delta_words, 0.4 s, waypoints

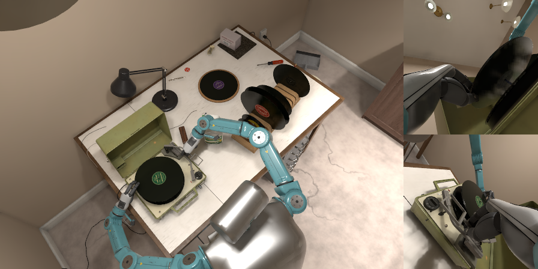R -139 1442 704, -23 97 8, -65 -9 -75, 0, tips 15 42 124, 21 52 125, 4 51 125. L -398 1459 540, 41 19 89, -20 97 -11, 0, tips 15 -39 125, 22 -55 125, 3 -53 126. Base. Camera 1609, -4 87 49, 100 5 0

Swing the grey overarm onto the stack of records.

R left 19 near 34 tipnear 2 cw 17 tipleft 2 open 1t501507498i500495498m500499499 L left 1 tipaway 0 close 1t498479491i499508497m502507496 B500500500
